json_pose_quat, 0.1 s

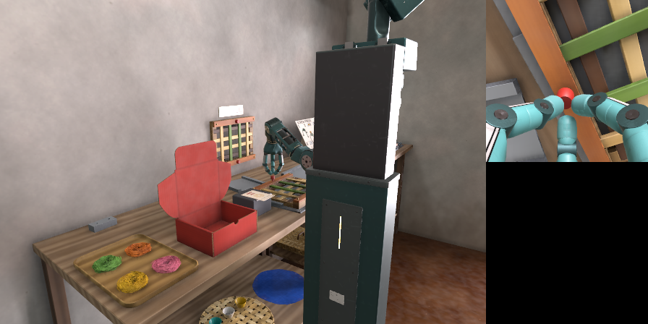R 239 523 92, 0 0 -100, -80 -60 0, 10, tips 0 -13 152, 12 7 152, -12 7 153. Base. Camera -971 -324 492, 74 63 -23, 65 -76 -3
{"arm": {"position": [0.239, 0.523, 0.092], "rotation": [0.000, 0.895, -0.445, 0.000], "gripper": 0.010, "thumb": [0.000, -0.013, 0.152], "index": [0.012, 0.007, 0.152], "middle": [-0.012, 0.007, 0.153]}, "base": [0.000, 0.000, 0.000]}

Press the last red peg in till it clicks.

{"arm": {"rotation": [-0.001, 0.895, -0.445, 0.000], "gripper": 0.002, "thumb": [0.000, -0.008, 0.152], "index": [0.008, 0.005, 0.152], "middle": [-0.007, 0.004, 0.153]}}
